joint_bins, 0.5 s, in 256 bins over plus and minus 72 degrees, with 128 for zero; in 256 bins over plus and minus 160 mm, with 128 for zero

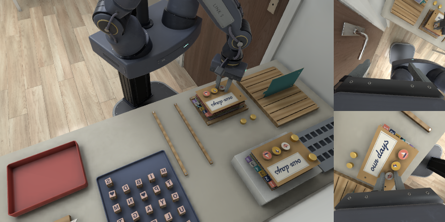R joints -30 48 -9 101 -18 41 114, 441 -31 71, 0 0 -100, -97 -26 0, 25. L joints 3 -17 10 109 -17 90 7, 273 270 355, 0 0 -100, 0 -100 0, 110. Torso joints 502. Base. Camera 677 -570 668, -41 42 -81, 71 70 1

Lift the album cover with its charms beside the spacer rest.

146 117 125 131 126 129 108 34 128 128 128 128 128 128 128 255 128 128 128 128
